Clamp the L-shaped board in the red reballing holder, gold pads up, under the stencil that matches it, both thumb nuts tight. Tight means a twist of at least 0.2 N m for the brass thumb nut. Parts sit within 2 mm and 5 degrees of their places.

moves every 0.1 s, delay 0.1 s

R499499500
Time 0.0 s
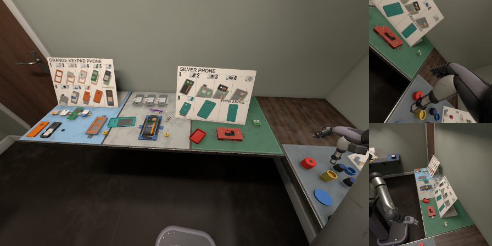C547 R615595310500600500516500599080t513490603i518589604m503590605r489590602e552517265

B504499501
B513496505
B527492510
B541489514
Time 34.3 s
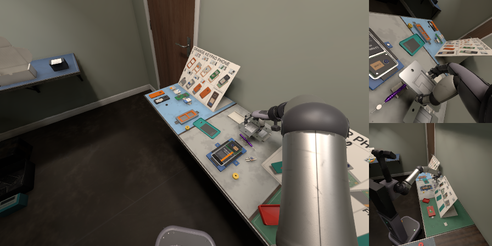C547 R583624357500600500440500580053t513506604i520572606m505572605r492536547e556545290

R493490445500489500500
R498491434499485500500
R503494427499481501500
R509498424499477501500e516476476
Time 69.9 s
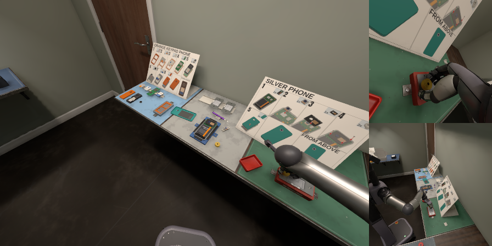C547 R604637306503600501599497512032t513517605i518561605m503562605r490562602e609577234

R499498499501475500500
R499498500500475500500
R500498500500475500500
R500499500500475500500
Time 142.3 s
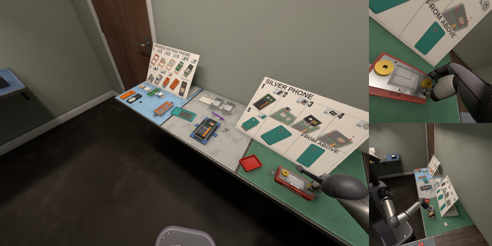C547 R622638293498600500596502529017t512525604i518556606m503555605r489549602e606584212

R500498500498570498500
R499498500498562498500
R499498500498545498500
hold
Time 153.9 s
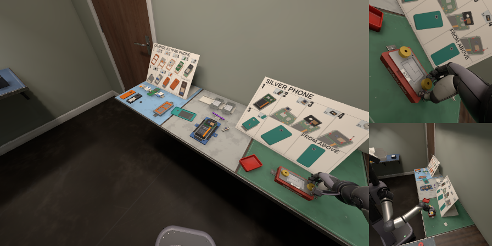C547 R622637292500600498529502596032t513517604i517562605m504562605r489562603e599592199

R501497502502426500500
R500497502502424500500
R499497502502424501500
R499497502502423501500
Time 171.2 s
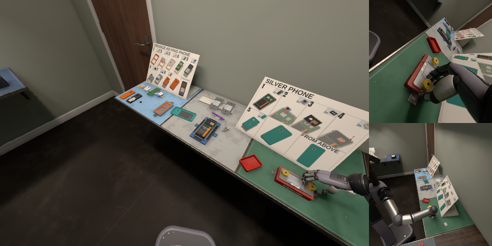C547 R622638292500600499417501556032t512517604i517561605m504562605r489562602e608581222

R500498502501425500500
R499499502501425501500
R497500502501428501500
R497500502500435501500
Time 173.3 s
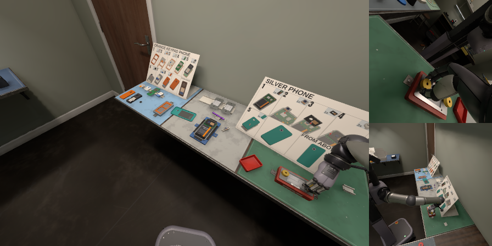C547 R623637293500600500427500432019t513523604i518556605m503553606r489549603e605567252

Rt501511497i500494499m500498498
R500500500500507500500t501511497i500494499m500497498
R500499500500520500500t501511497i500493498m500496498
R500499499500537500500t501512497i499491498m500495498r500499500
R500499499500554500500
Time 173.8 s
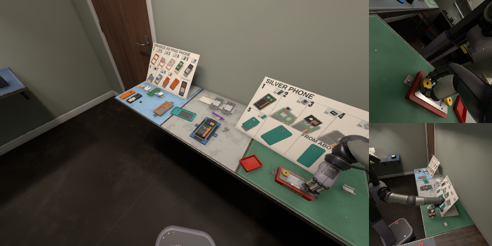C547 R623637293500600500421500439017t512525604i518556605m503553605r489549603e605567250

R500499499500565500500t502513496e511514451
R500499499500572500500t503514496i500491497m501494498
R499499499500575500500t503515495i500489497
R499500499500576501500t504516495m501493498
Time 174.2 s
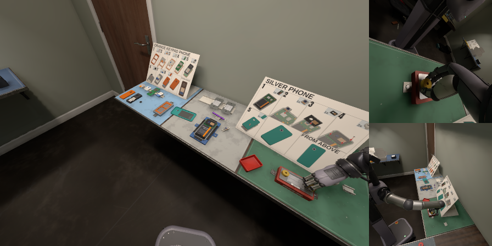C547 R623637292501600500400501500016t511526604i518556605m503553605r489548603e609572234

R498500500501576501500
R498500500501576501500m500492497
R499499499501577500500m500493497
R499499499501577500500
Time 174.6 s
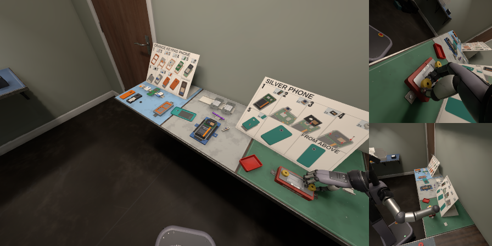C547 R623638293500600499429501570016t511525604i518555605m503552605r489548603e605590212

R499499499501577499500
R499499499502575499500t505517494
R499499499502574499500e486505474
R498499500502574499500
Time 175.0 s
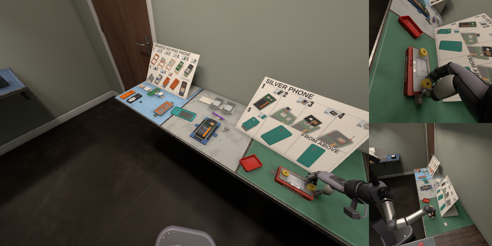C547 R623638292500600498501502600016t512525604i518555605m503552605r489548603e599595200

R498499500502575499500
R498499501502576499500i499488496e508499516
R498499501502576498500
R499499502501576498500
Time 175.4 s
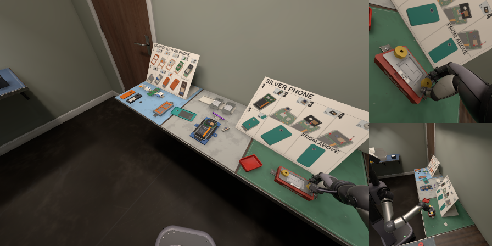C547 R623638292498600499570502571016t513526604i518556605m503553605r489548603e600595202

R499498502500576498500
R499498501500577498500
R499498501499574497500
R500498500499567497500
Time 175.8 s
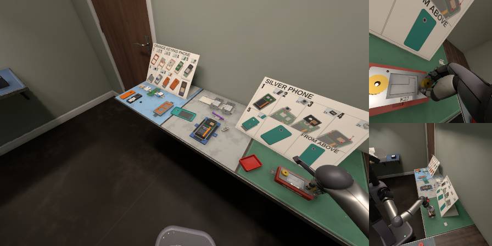C547 R622638293497600501600503500016t511526604i518556605m503553605r489548603e608584220

R500498500499554497500
R499498500499536498500t508516495
R499498500
hold
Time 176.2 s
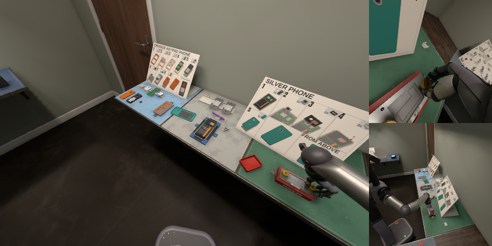C547 R623638292500600500586500449016t508525603i519554605m503554605r489548603e609572233

Rt511517495i498490497
hold
Rt512517494
R499497500t508510497i499494498m500495498
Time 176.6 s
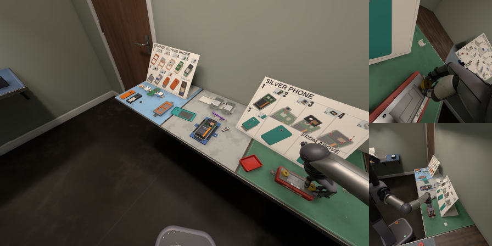C547 R622638292500600500584500446016t508525604i518554605m503554605r489548603e608571234

R499494500t501502500i500499500m500499500
R499490500t500499500i500501500m500501500r500501500
R499487500t500498500i500502500m500503500r500503500
R499487500500498500500t500497500i500503500m500504500r500505500
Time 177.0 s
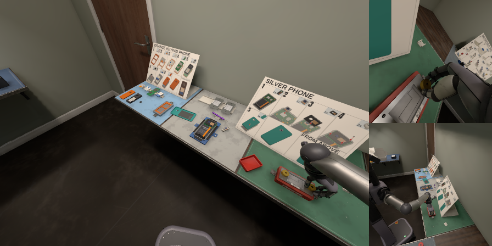C547 R622636292500600500584500445019t508523604i518556605m503555606r489549603e608571233

R499491500500491500500t501494500i500506500m500507500r500508500
R499495500500484500500t503494500i500504500r500511500
R499498499500478500500t504496500i500503500
R499499499500476500500m500501499
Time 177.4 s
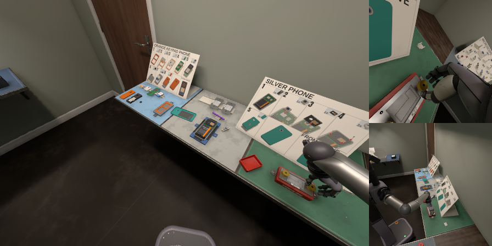C547 R623634292500600500588500453030t509518604i518561605m503562606r489558603e609574229

R499499499500475499500
R499499500500475499500t501500501
R499499500500475499500i499500500
R499500500500475500500
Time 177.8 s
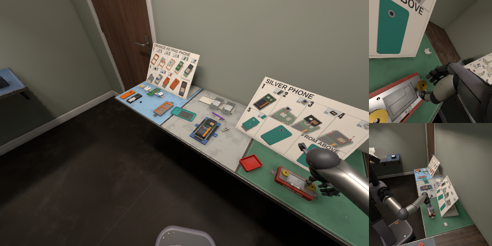C547 R622634292500600500598500478032t512517604i518561605m503562605r489562603e608582222

R500499500500475500500
R500500499500475500500
R500499499500475499500
R499500499500475499500
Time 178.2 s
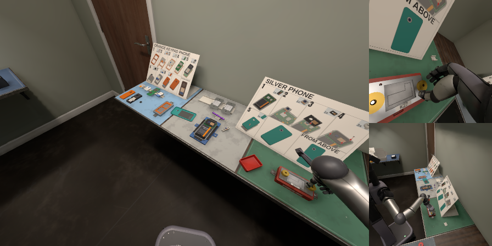C547 R623634292500600500600500504031t512517605i517561605m503562605r489562603e606589215

R499502500500474499500
R499504500500474500500
R499507500500475500500
R500508500500478500500
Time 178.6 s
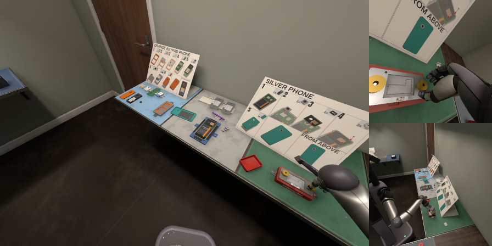C547 R623635292500600500595500531031t512517605i517561605m503562605r489562603e603594208

R500509500500485500500
R500507500
R499504500500496500500
R499502500
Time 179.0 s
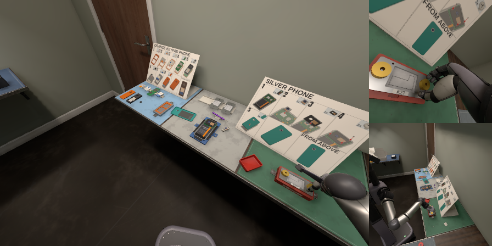C547 R623637292500600500589500546031t512517605i517561605m503562605r489562603e601595205

hold
hold
Rt501504499i500498500m500498500r500497500
Rt501506499i500495500m500496500r500494500
Rt500506500
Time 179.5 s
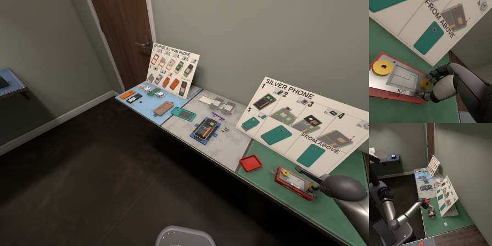C547 R623638292500600500588500547029t512519604i517560605m503561605r489560603e601595205

Ri500495500m500496500r500494500
Rt500503500i500495500m500496500r500494500
Rt500499500i501500500m500496500r500494500
Ri500501500m500496501r500494499
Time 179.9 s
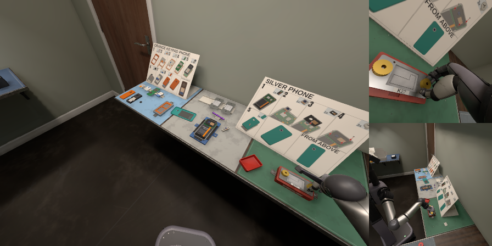C547 R623638292500600500589500547020t512523605i517556606m503556605r489553603e601595205

Rm500496501r500494499
Rm500495500r500494500
Rm500494500r500495500
Rt501508498i500495499m500497498r500502500
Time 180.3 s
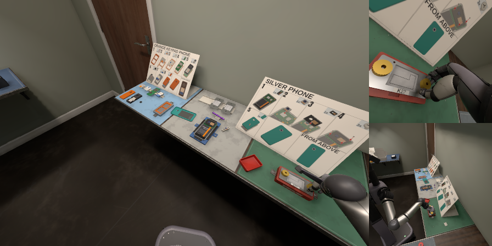C547 R623638292500600500589500547020t512522605i517557606m503552606r489546602e601595205

Rt501515496i500491498m501496498
R498499500500501500500m501496497
R499499501500506500500t502516495i500491497m501495497
R499499501500513500500t502518494i499489497m500493497
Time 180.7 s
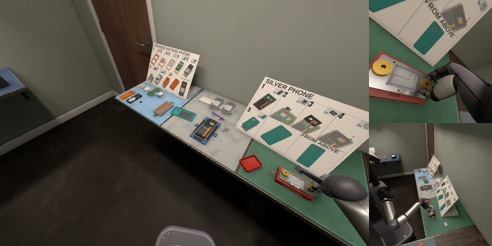C547 R623638292500600500589500546017t512524604i518555605m504552606r489548602e601595205

R499499501500520500500t503519493i499488496
R499499501500524499500t503520493i499488496m500492497r500499500
R499499501500525500500t505521493i499487496m501491497
R499499501500525500500t507524491i499486495m501490496
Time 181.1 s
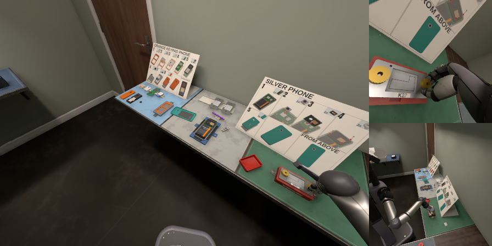C547 R623638292500600500596500528016t509525604i518555605m503553606r489548602e604592210

R499499501500525500500t509527489i499485495m501489495
R499499501500526500500t510529487i499484494m500488494
R499499501500526500500
R499499500500526500500t514528488
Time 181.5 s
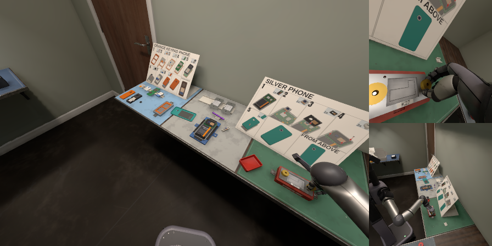C547 R623638293500600500600500503015t505526603i518553605m504553606r489548602e607586217

R499498500500526499500
R499498500500526499500t517528488
R499498500500526500500
R499498501500526500500t518528487m501488495
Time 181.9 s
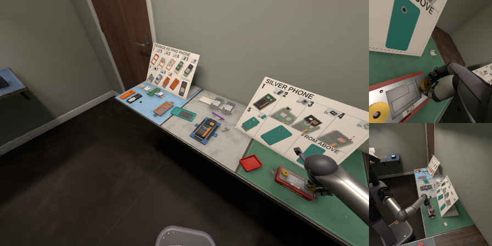C547 R623638293500600500597500477014t504526603i518553605m503553605r489548602e608579225

R499498501500526500500
R499498501500526500500t520528487i498484494
R499498501500521500500
Rt519527487i499483493m500492497
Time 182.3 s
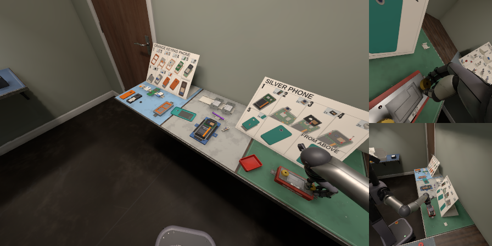C547 R622638292500600500588500452011t506528603i518554605m503549604r489548602e609572233

hold
R501498505
Rt520526487i499482493m501496498
hold
